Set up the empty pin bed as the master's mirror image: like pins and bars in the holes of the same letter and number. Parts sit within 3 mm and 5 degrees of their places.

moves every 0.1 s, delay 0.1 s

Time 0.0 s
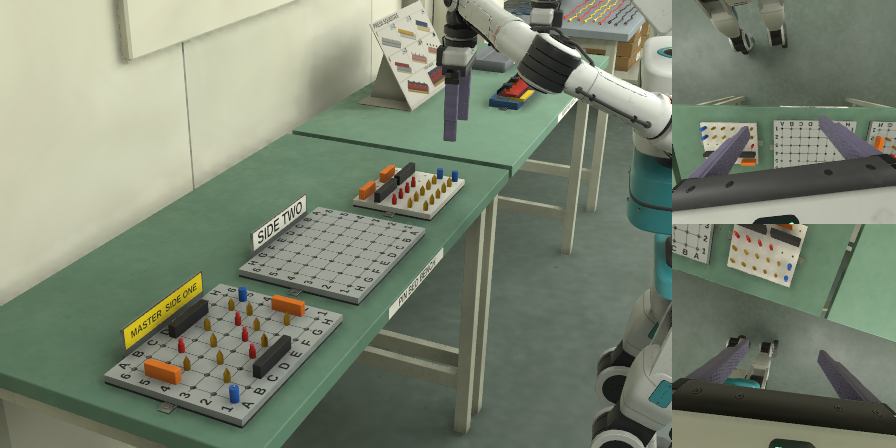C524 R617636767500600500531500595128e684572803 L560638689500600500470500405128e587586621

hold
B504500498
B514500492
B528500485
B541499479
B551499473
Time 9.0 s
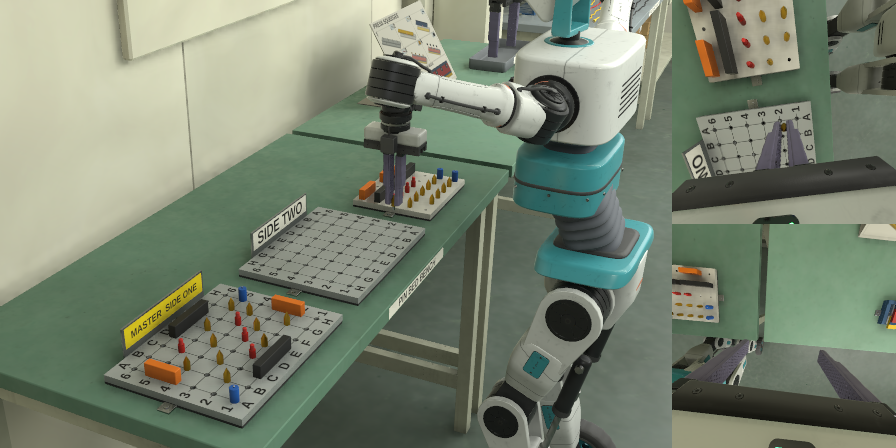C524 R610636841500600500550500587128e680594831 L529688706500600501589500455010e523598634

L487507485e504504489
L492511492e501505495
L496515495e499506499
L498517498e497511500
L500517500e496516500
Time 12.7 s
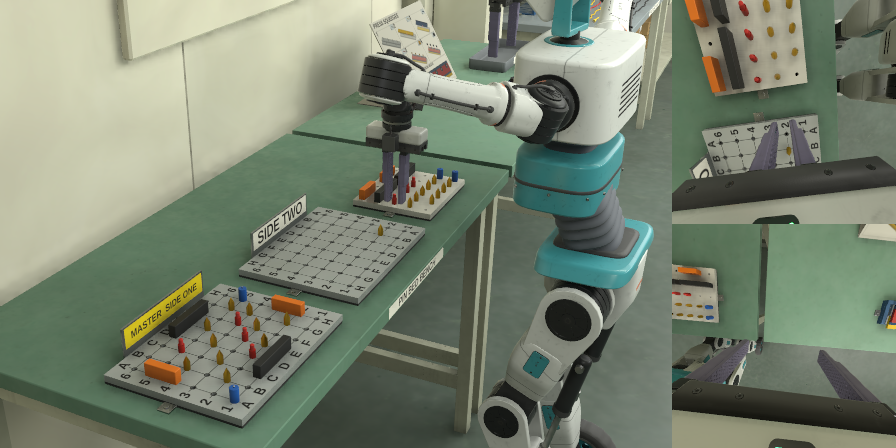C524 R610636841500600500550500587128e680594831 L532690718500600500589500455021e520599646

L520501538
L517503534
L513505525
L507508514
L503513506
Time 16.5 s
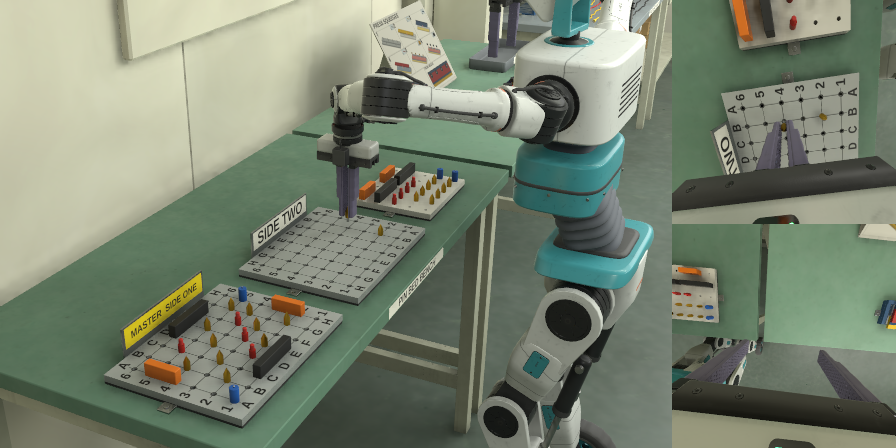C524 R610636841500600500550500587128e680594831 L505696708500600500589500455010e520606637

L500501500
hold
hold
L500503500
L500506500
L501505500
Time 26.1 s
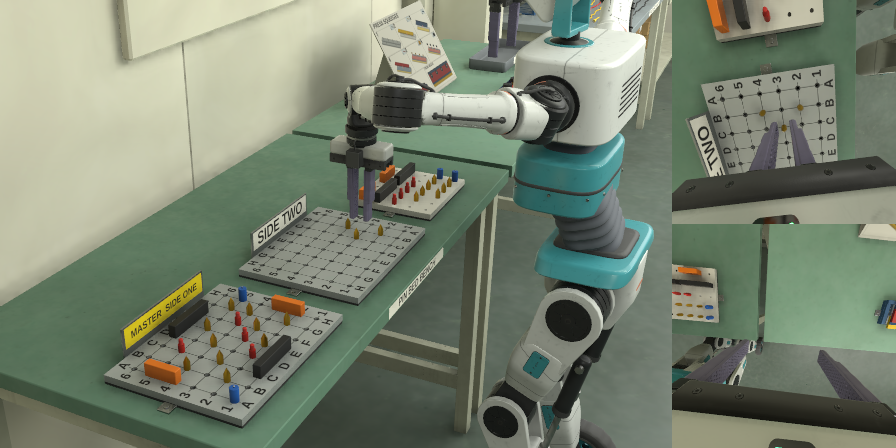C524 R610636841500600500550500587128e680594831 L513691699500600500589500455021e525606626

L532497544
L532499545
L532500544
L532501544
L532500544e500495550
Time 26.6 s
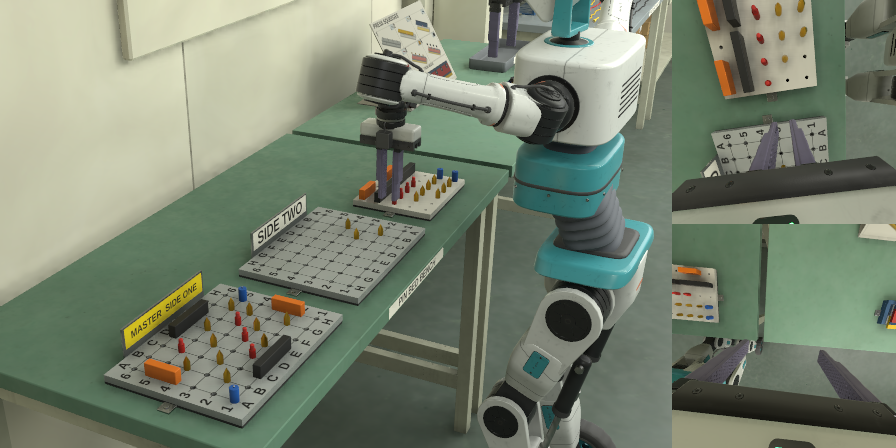C524 R610636841500600500550500587128e680594831 L530690723499600499589500455021e519600650

L532500543e503496549
L528501540e505498544
L524505534e506501538
L516507522
L508510511
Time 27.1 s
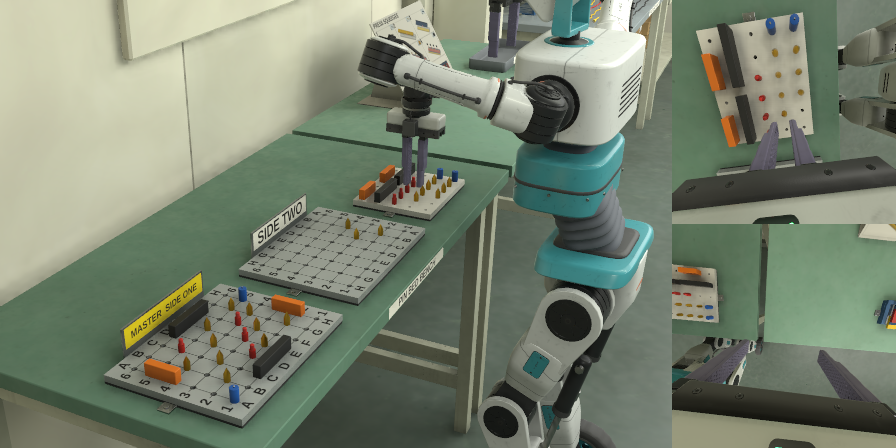C524 R610636841500600500550500587128e680594831 L545691744500600499589500455021e521599676

L502516504
L500521500
L500519500
L500514500
L500507500
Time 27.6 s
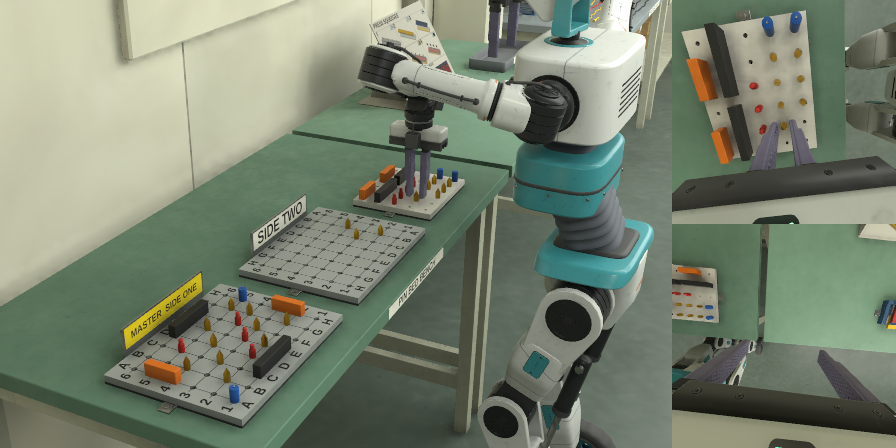C524 R610636841500600500550500587128e680594831 L546700745500600500589500455021e521604680

hold
hold
L500500500500500500479
hold
hold
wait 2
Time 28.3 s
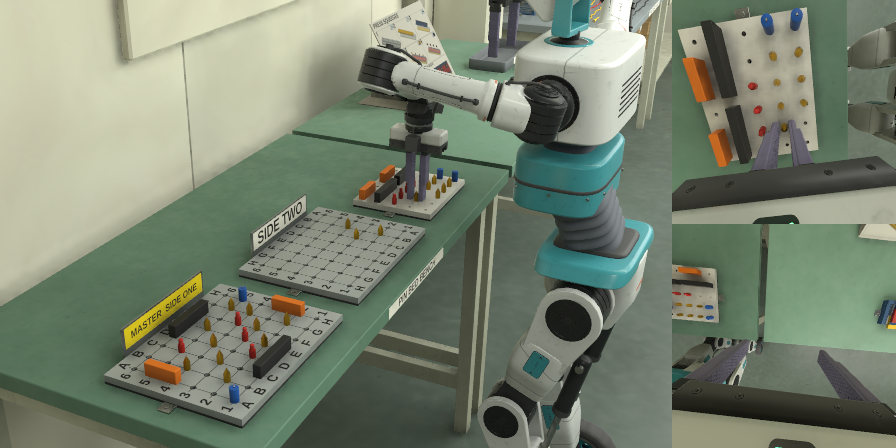C524 R610636841500600500550500587128e680594831 L546701745500600500589500455011e521605681

hold
L500498500
L500490500
L499480499
L496474496
L491473490
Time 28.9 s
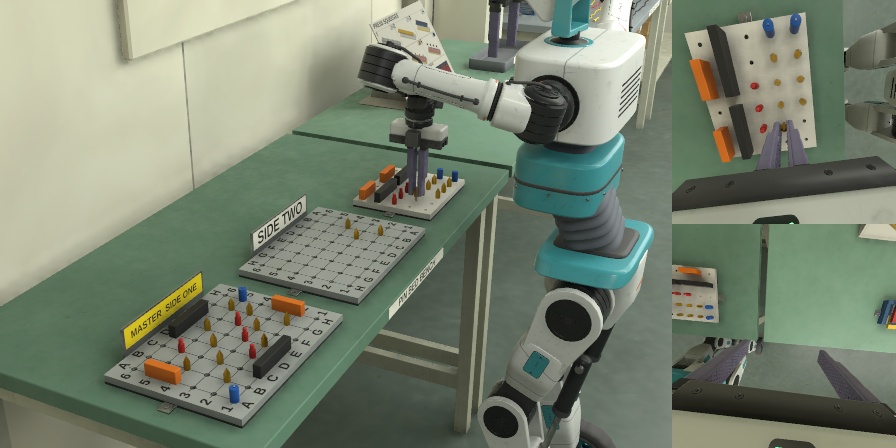C524 R610636841500600500550500587128e680594831 L546697745500600500589500455010e521603680

L480479478
L470488466
L465496461e496498453
L464499461e499499456
L465500461
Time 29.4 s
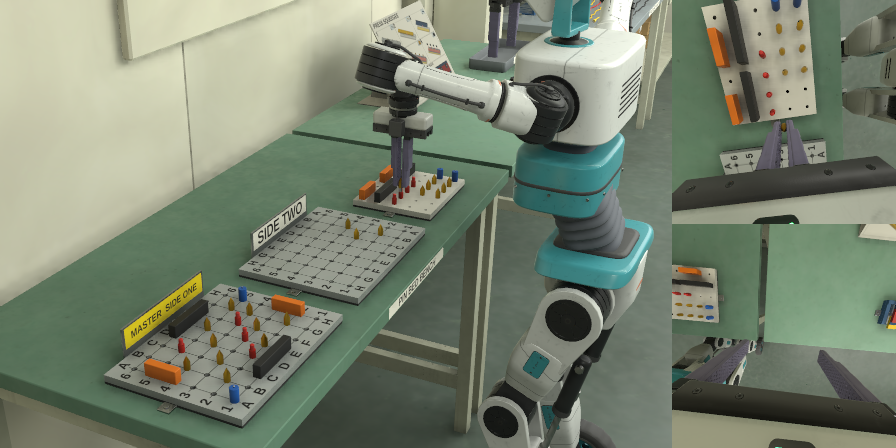C524 R609636841500600500550500587128e680594831 L534688732500600500589500455010e519599661

L465500461
L464500461
L464500461
L465500461
L465500462e509505470
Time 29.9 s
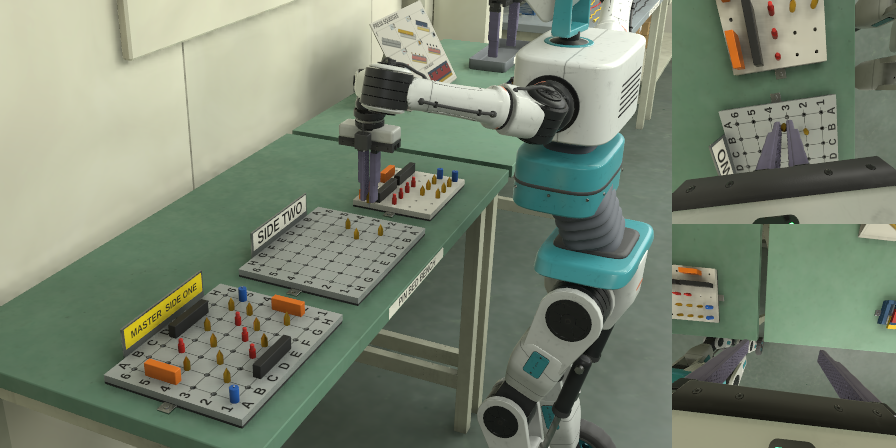C524 R610636841500600500550500587128e680594831 L515688710500600500589500455010e521602638

L467501465e509504475
L471501469e508505479
L478503475e506505485
L484506482
L490511490
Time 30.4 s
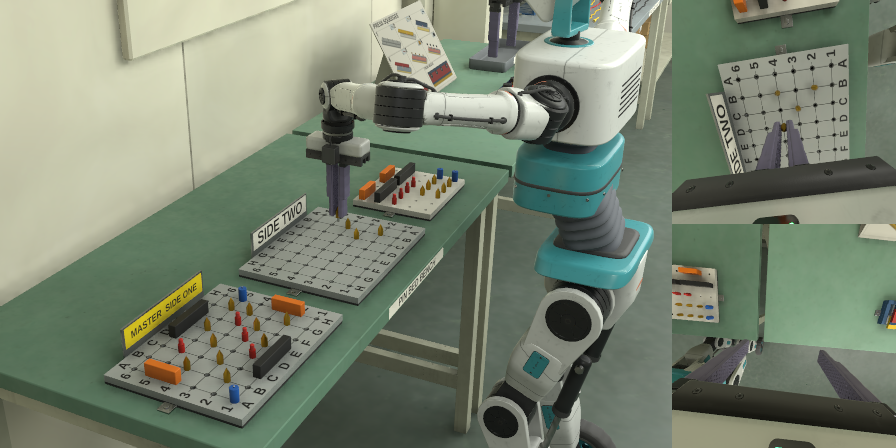C524 R610636841500600500550500587128e680594831 L498688692500600500589500455010e526606624

L495516496
L499518499
L500517500
L500510500
L500503500
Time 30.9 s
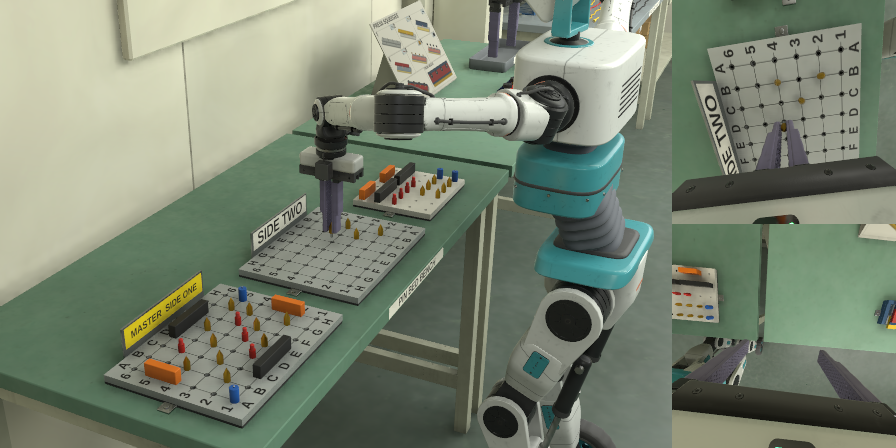C524 R610636841500600500550500587128e680594831 L496697690500600500589500455010e525609624

hold
hold
L500503500
L500506500
L500505500
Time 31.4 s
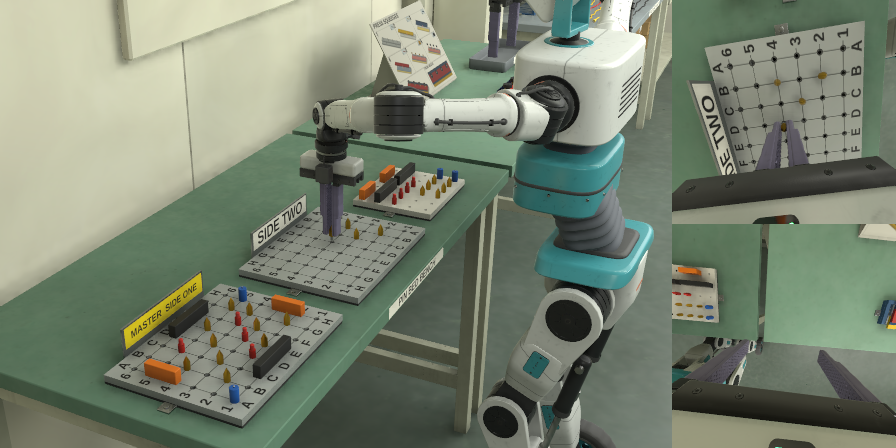C524 R610636841500600500550500587128e680594831 L496698690500600500589500455010e525609624

L500503500
hold
L501502501
L500504501
L500506500
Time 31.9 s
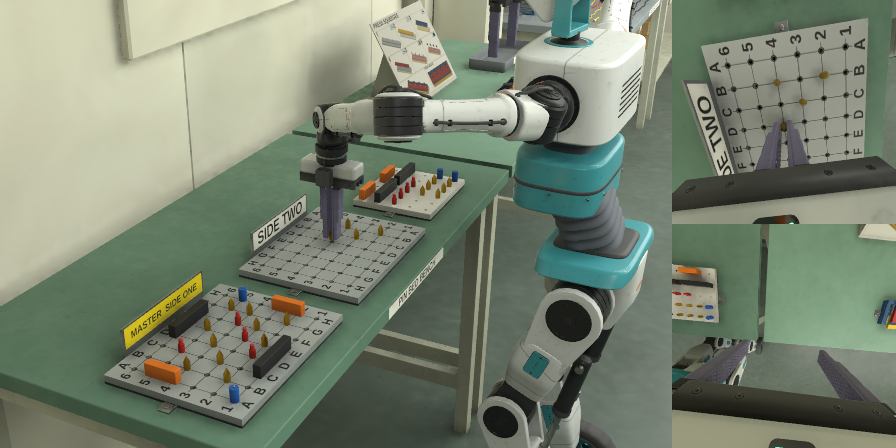C524 R610636841500600500550500587128e680594831 L496700690500600500589500455010e525610624

L500505500
hold
hold
L500500500500500500511
hold
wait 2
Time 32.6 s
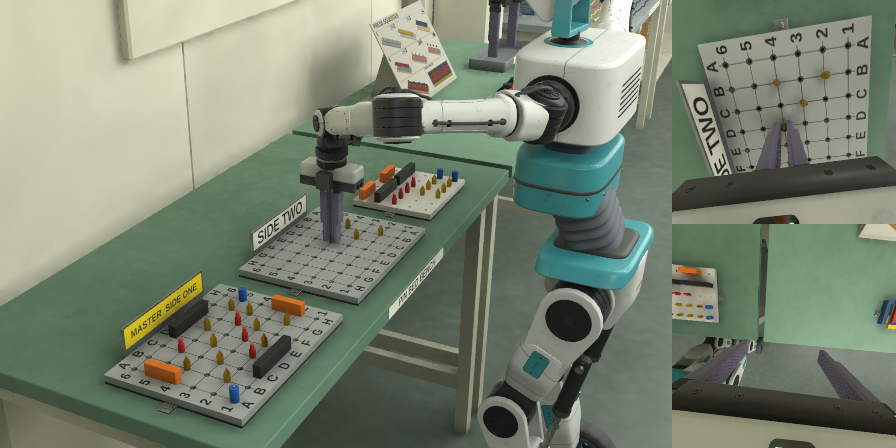C524 R610636841500600500550500587128e680594831 L496701690500600500589500455010e524610624

hold
hold
L500494500
L500483500
L503477503
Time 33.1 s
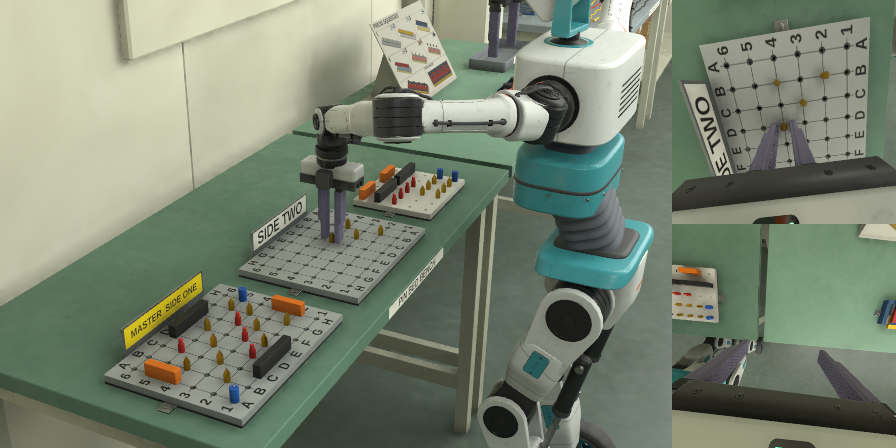C524 R610636841500600500550500587128e680594831 L496699690500600500589500455021e525610624

L510477509
L520482519e498488509
L531489530e494488518
L538496536e491490525
L540499538e490492531
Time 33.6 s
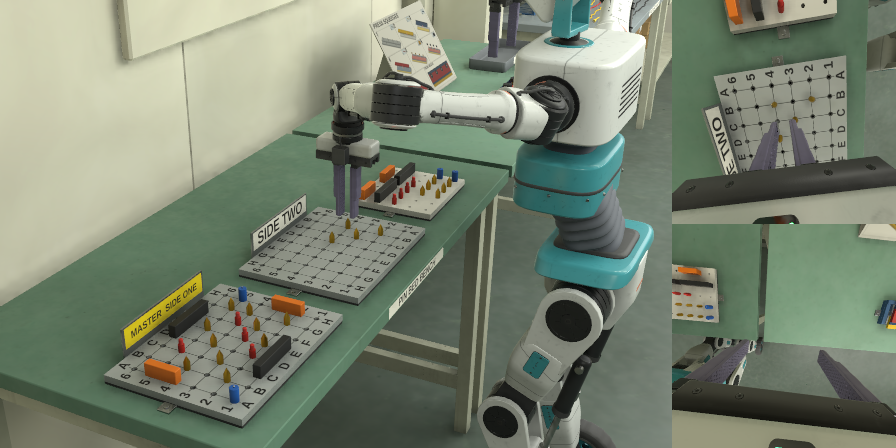C524 R610636841500600500550500587128e680594831 L506690700499600500589500455021e524605627

L541500538e491492533
L541500538e492493536
L540500537e494492540
L540500537
L540500538
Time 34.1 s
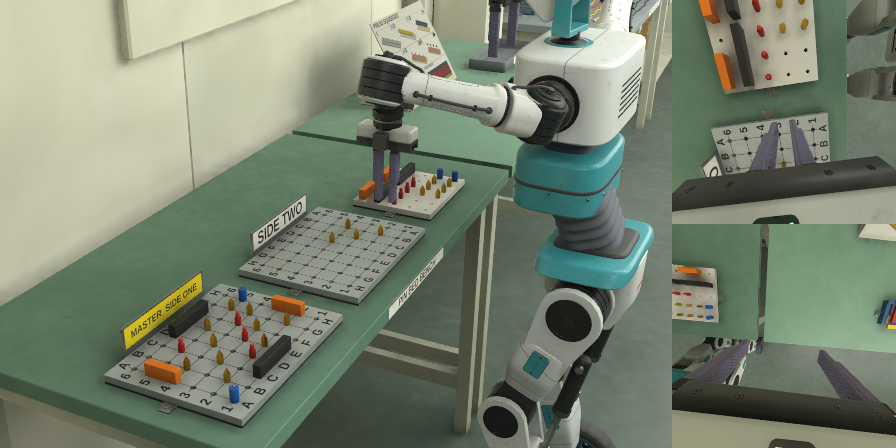C524 R610636841500600500550500587128e680594831 L528690720499600499589500455021e519600647

L540500538
L540500537
L539500537e507496546
L537501535e510497545
L534503532e511500540
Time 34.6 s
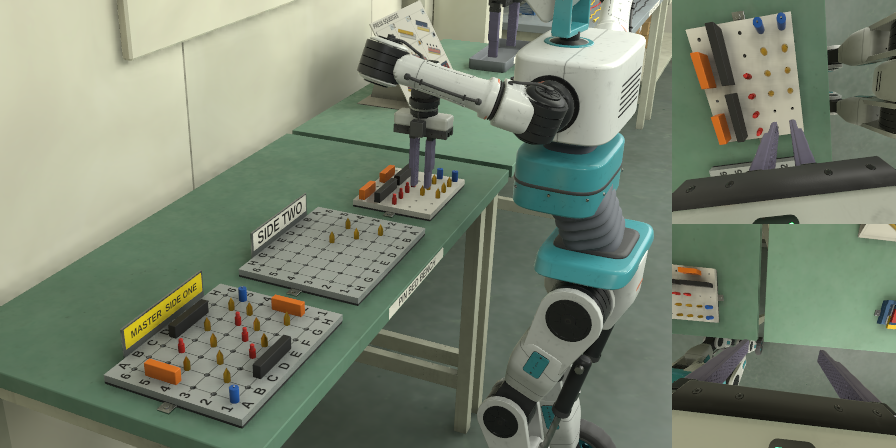C524 R610636841500600500550500587128e680594831 L550690740499600499589500455021e521598673

L526506524
L514508514
L505512506
L501519501
L501521500
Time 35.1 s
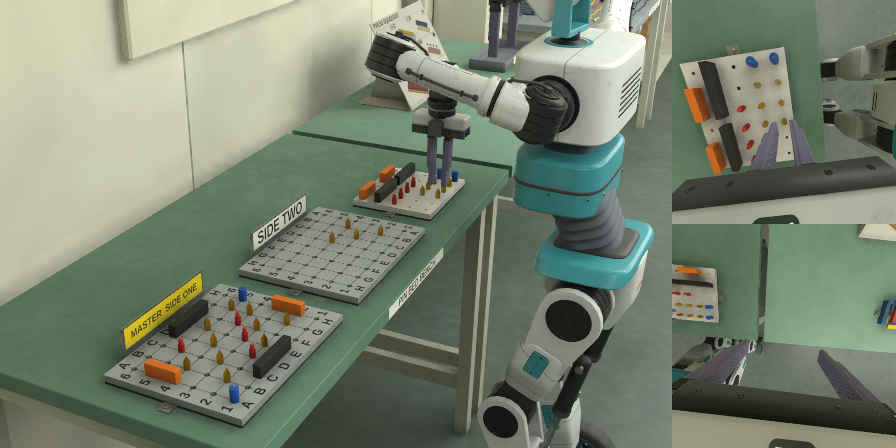C524 R610636841500600500550500587128e680594831 L560695749499600499589500455021e525600689

L500517500
L500510500
hold
L500501500
hold
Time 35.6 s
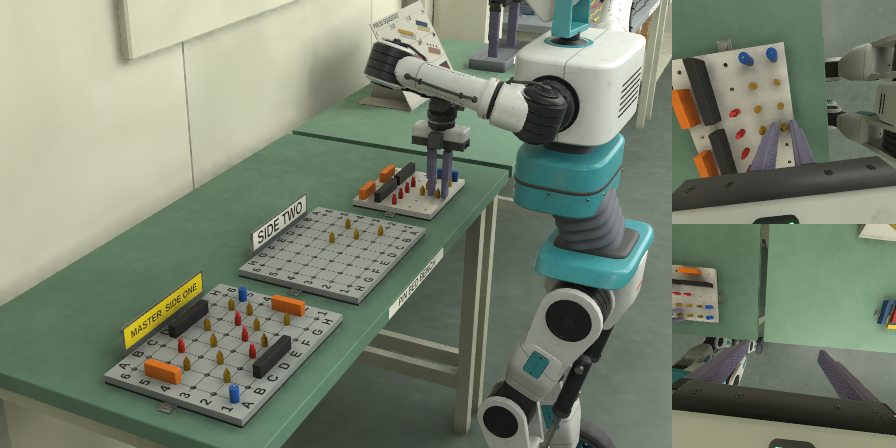C524 R610636841500600500550500587128e680594831 L560701750500600500589500455021e525604690

hold
L500499500500500500479
hold
hold
hold
hold
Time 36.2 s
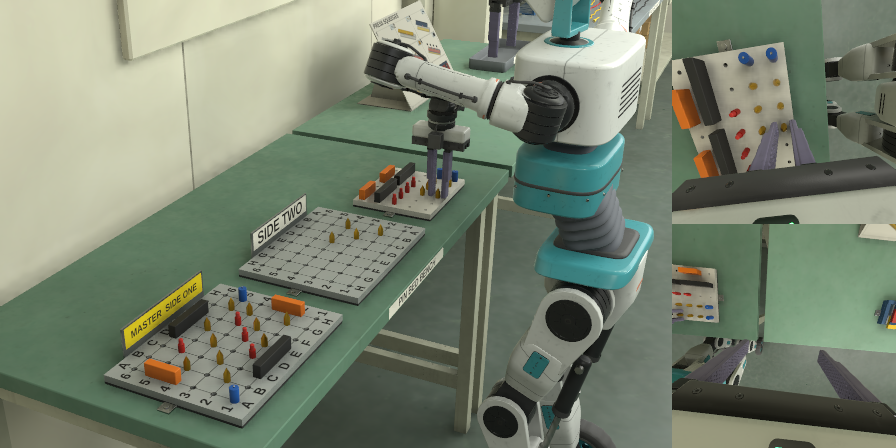C524 R610636841500600500550500587128e680594831 L560701750500600500589500455018e525604690

hold
L500495500
L500485500
L498476498
L495472493
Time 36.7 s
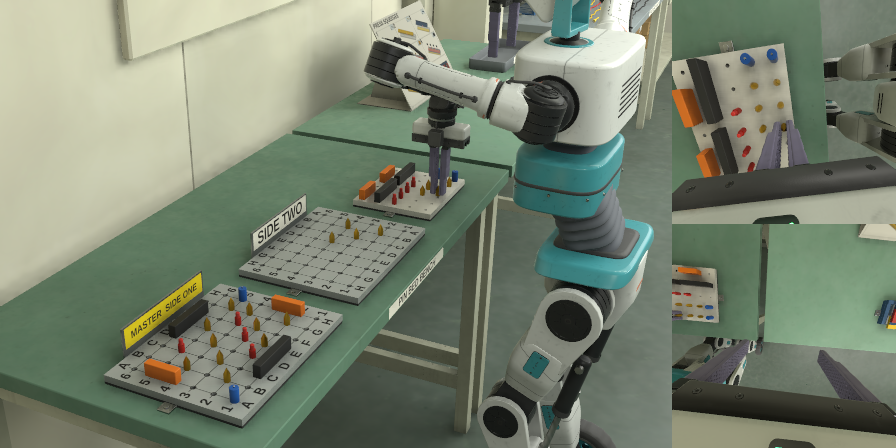C524 R610636841500600500550500587128e680594831 L560698750500600500589500455010e525603689

L489476483
L481485469
L475492461e489494453
L472498458e491496449
L472500458e495499451
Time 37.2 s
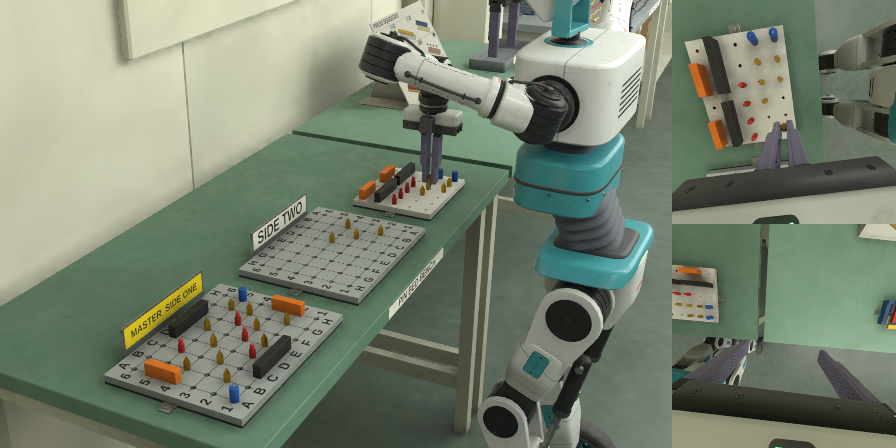C524 R610636841500600500550500587128e680594831 L552688737500600501589500455010e521597673

L473501458e497503449
L473500458e501504449
L473500458e505504450
L473500459
L473500459
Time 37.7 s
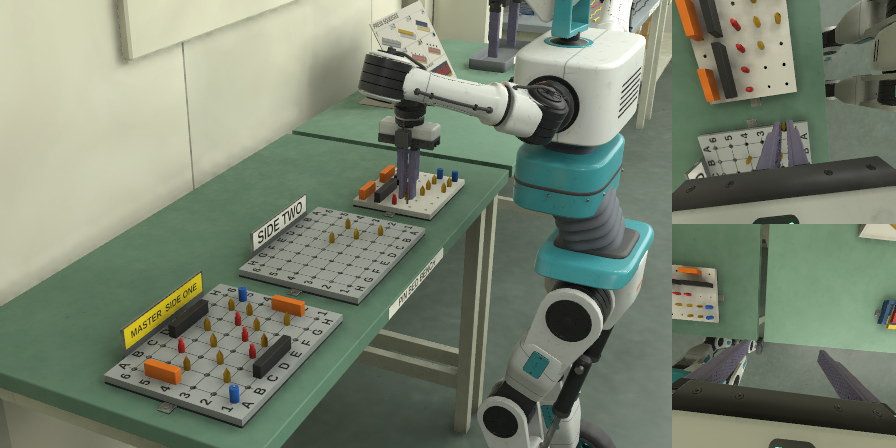C524 R610636841500600500550500587128e680595831 L537688715500600501589500455010e521599644

L473500458
L473500458
L473500458
L473500458e521511462
L474500461
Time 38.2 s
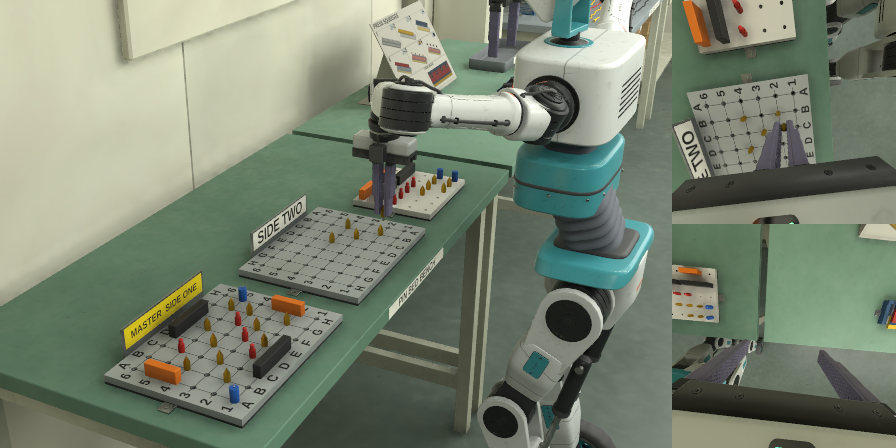C524 R610636841500600500550500587128e680594831 L522688692500600500589500455010e529606618

L476501464
L480503470
L485505477
L490509485
L495513492
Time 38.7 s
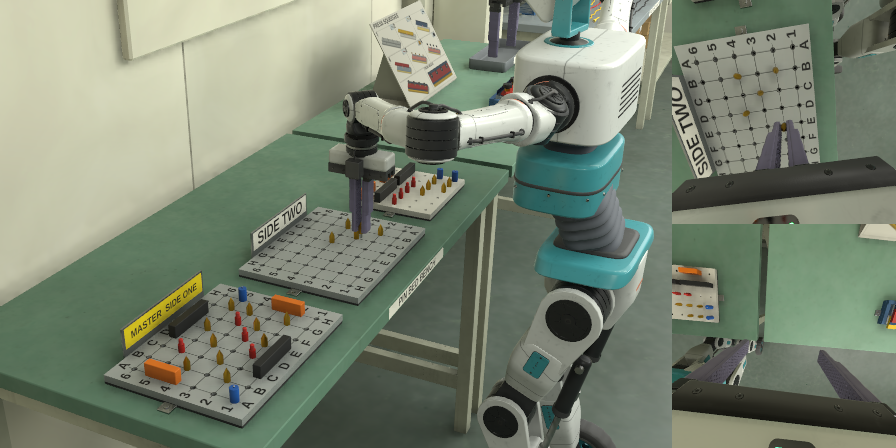C524 R610636841500600500550500587128e680594831 L510689674500600500589500455010e538612605

L498516497
L499518500
L499514500
L500506500
hold
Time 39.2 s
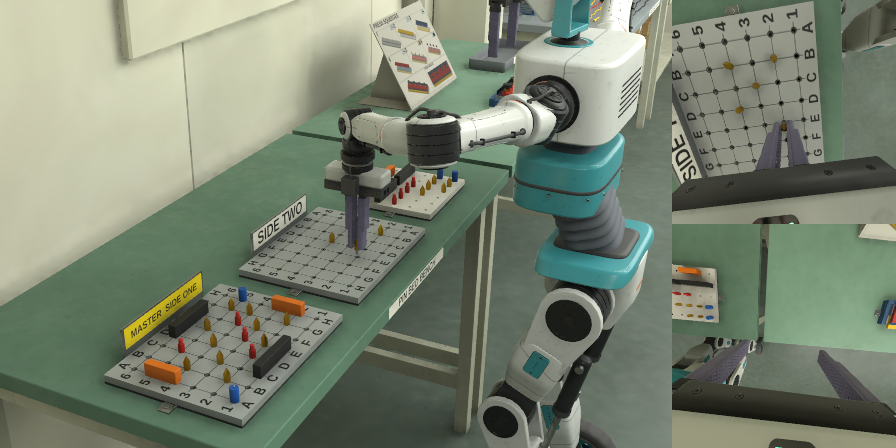C524 R610636841500600500550500587128e680594831 L509697672500600500589500455010e538614604

hold
hold
L500503500
L501506500
L501506500
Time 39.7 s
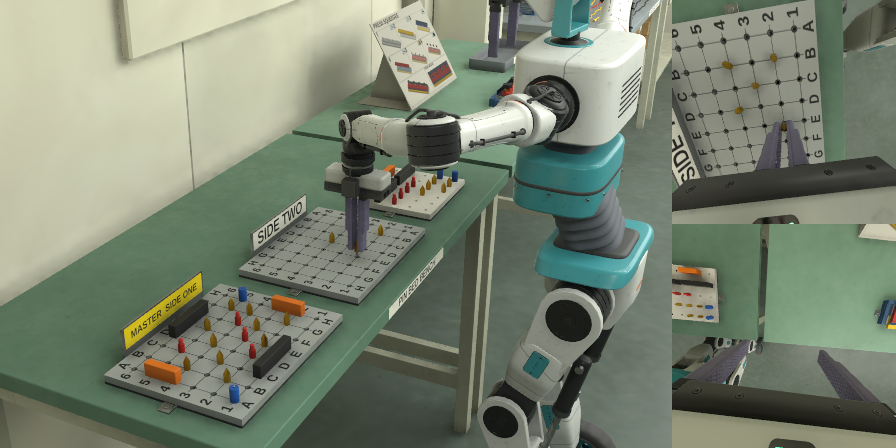C524 R610636841500600500550500587128e680594831 L509698672500600500589500455010e538614604

hold
L500502500
L501502501
L500504501
L500506500
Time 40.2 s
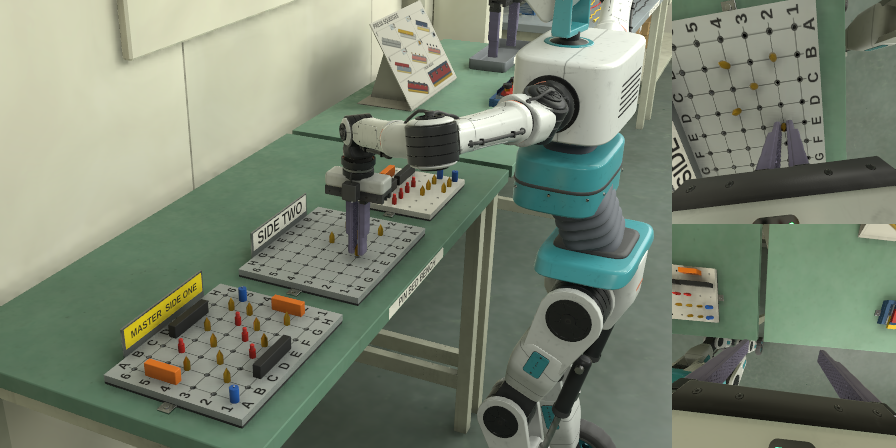C524 R610636841500600500550500587128e680594831 L509700672500600500589500455010e538615605

L500505500
hold
hold
L500501500501500500511
hold
L500501500500500500500
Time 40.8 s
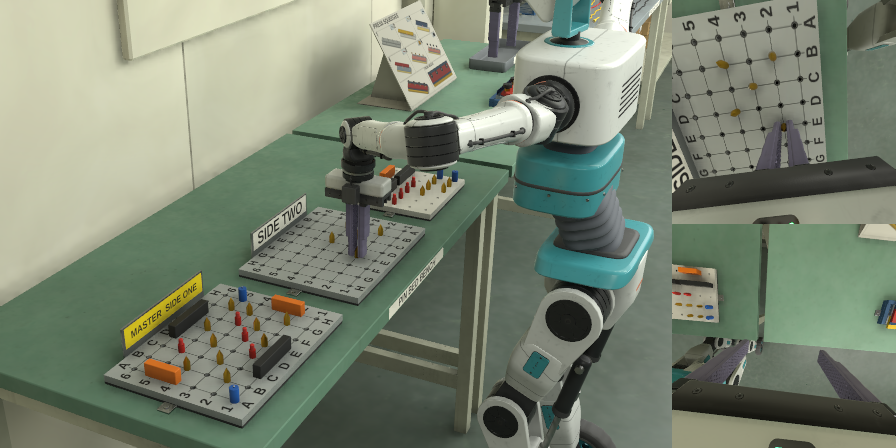C524 R610636841500600500550500587128e680594831 L509701672500600500589500455010e538615605

hold
L499498500
L500489500
L500479501
L504476508
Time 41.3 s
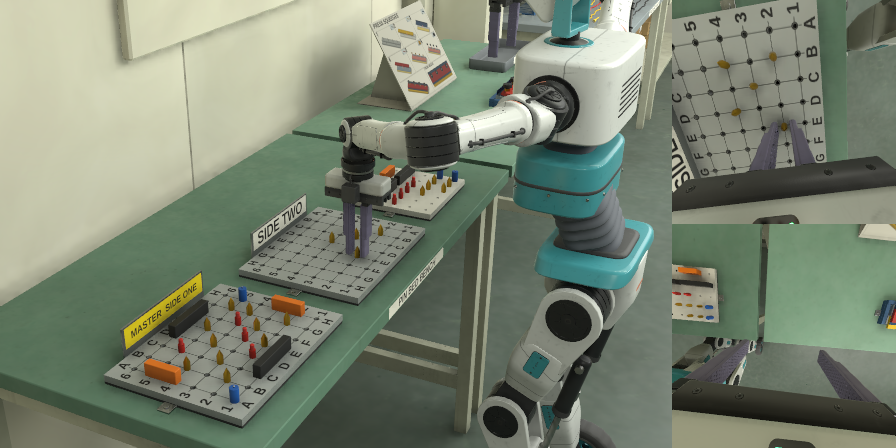C524 R610636841500600500550500587128e680594831 L509700672500600500589500455021e538615604

L508478517
L515486529
L520493540
L523498545
L523499546
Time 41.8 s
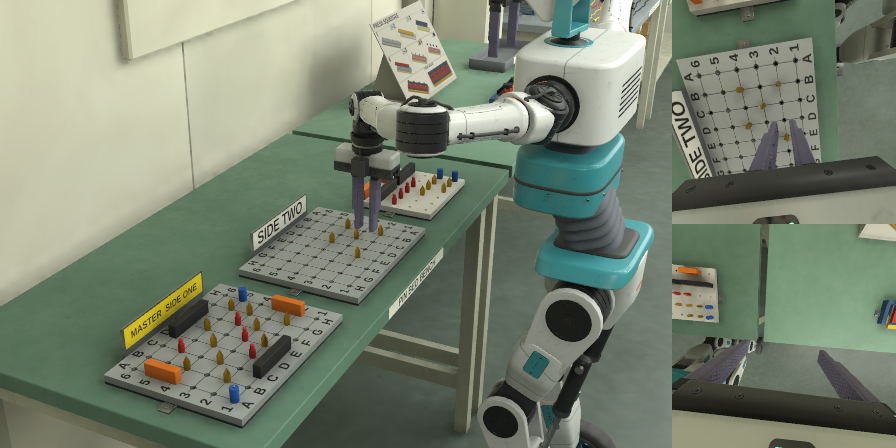C524 R610636841500600500550500587128e680594831 L515690684499600500589500455021e532610612

L524500546
L524500545e481489546
L523500546e484489548
L523500546e488490549
L522500545e491495549
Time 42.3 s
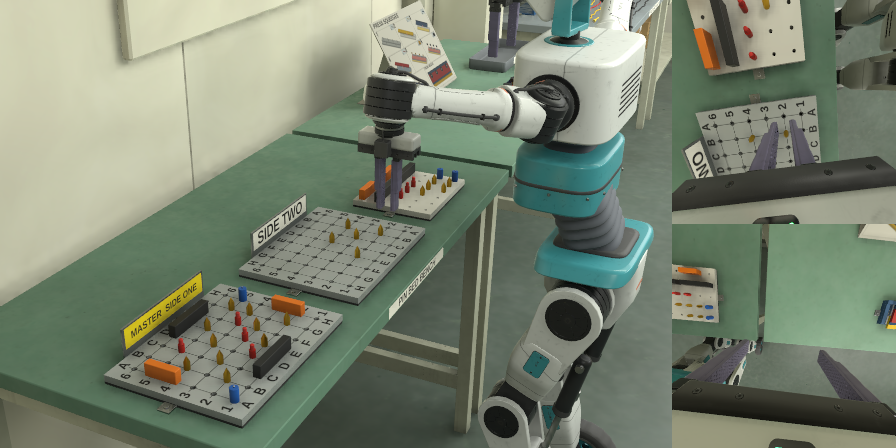C524 R610636841500600500550500587128e680594831 L528690709499600499589500455021e521604637

L522499545e495495550
L523500545
L523500545
L523500545
L522500544
